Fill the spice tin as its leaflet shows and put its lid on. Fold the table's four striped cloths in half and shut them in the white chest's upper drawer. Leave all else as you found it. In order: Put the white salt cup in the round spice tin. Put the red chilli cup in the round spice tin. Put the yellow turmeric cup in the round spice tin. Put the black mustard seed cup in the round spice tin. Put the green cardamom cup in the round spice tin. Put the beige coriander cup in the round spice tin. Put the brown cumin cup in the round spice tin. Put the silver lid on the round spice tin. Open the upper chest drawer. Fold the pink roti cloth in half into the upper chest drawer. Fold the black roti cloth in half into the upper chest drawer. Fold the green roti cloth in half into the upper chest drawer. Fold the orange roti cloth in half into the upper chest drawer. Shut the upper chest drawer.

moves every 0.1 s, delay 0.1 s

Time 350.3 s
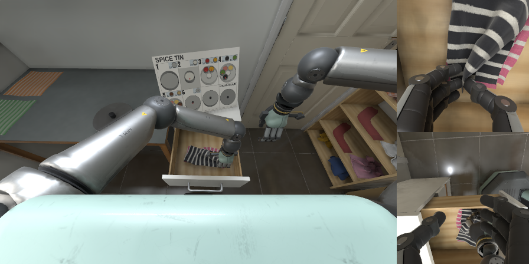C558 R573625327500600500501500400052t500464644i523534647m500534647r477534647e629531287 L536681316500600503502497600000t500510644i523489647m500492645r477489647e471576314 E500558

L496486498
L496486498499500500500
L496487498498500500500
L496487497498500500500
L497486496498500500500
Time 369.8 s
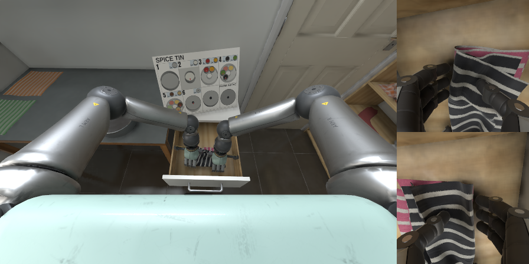C558 R529688310500600492494492400039t500471645i523528647m500528646r477528647e587569317 L494687319500600492523508597039t500529645i523472647m500473647r477472647e433573319 E500558

R499497496m500495500 L499497496r500505500
R499499496t500504499i500498499m500498499r500498499 L499499496t500499500i500501500m500501500r500501500
R500501497t500501500m500498500 L499501497t500496499i500502499m500502499r500502499
R500503499m500499500r500499500 L499503498t500499500i500501500m500501500r500501500
R500504500 L500504499t500498500
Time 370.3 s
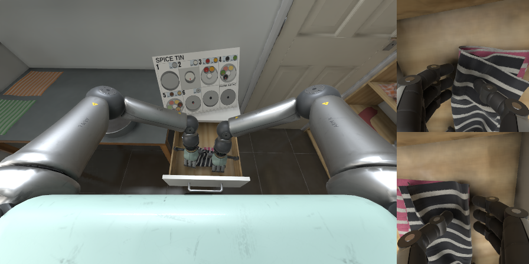C558 R529688309500600492494492400030t500476645i523523646m500523647r477523646e587570317 L493687317500600492523508597029t500524645i523478646m500478646r477477646e433573319 E500558

R500504500 L500504499t500496499i500503500m500503500r500502500
R500503499 L500503499t500494498i500504499m500504499r500503499
R500502499 L500502499r500503499
R500501499 Lt500496499i500503499m500503499r500503499
L500500500t500499500i500501500m500501500r500502500
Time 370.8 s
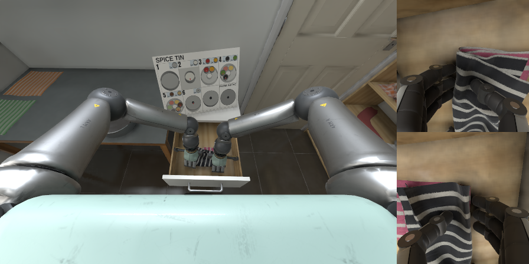C558 R529689309500600492494492400029t500476645i523523646m500523647r477522647e586571317 L493689317500600492523508597020t500519643i523481646m500482646r477480646e433574319 E500558

hold
Lt500501501r500500501
Lt500502501
Rt500502500i500499501m500498500r500498500 Lt500501501
R500501498t500505500i500496501m500495500r500494500 L500499499t500497500i500502500m500502500r500502500
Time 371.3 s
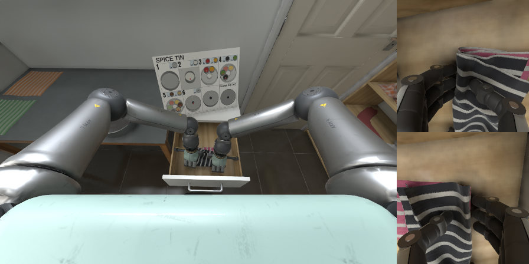C558 R529689309500600493494493400029t500476645i523523646m500522647r477522647e586571317 L493689317500600492523508597020t500520644i523482646m500482646r477481646e433574319 E500558

R500501498499500500500t500509500i500492500m500492500r500491500 Lt500496499
R500501497t500510500i500494500m500495500r500494500 L499499499499500500500t500496499i500503500m500503500r500503499
Rt500505500i500494500m500495500r500494500 Lt500496499
R500501497499500500500t500505500i500495500m500495500r500496500 L500500498i500502500m500502500r500502500
Rt500502499i500498499m500498499r500498499 L500500498i500502500m500502500r500502500
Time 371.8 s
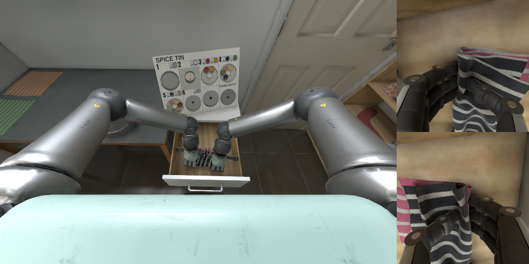C558 R528690309500600492494492401011t500485645i523514647m500514647r477513647e586571317 L493689317500600491523509597012t500515643i523485646m500486646r477484646e433574319 E500558

R500501497499500500500t500506498i500497499m500497499r500496499 Lt500498500r500502500
Rt500507498i500497499m500497499r500496499 L499499499499500500500t500498500i500502500m500502500r500502500
R500500498499500500500 Lt500498500r500502500
Rt500504499 L500499499t500498500i500502500m500502500r500502500
R500500499499500500500i500498499m500498499r500497499 L500500498t500498500r500502500
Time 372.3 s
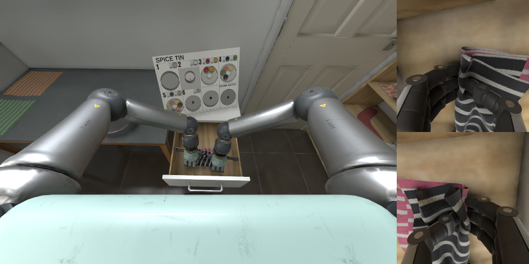C558 R528690308500600490494490401003t500490643i523511646m500511646r477510646e586571317 L493689317500600490523510597009t500513643i523487646m500487646r477486646e433574319 E500558

Rt500502499 Li500502500m500502500
L499500499499500500500t500498500m500503500r500502500
Rm500498500 Li500502499m500503499
L500499499t500498500r500502500
Lt500497500i500502500m500503499
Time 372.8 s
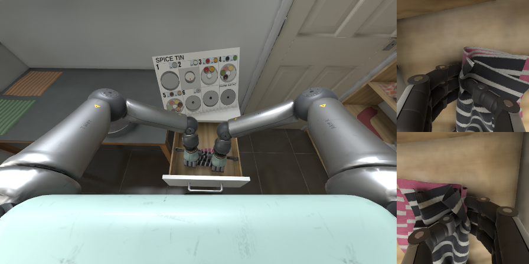C558 R528690308500599490494490401002t500491643i523511645m500511646r477509646e586571317 L493689316500599489523511597005t500511643i523490645m500489646r477488646e433575319 E500558

hold
Lt500498499i500502500r500502499
Lt500498499m500503499
Lt500498499
Li500502500r500502500
hold
R500499499
R500498499 L500498500
R500497499 L500497500
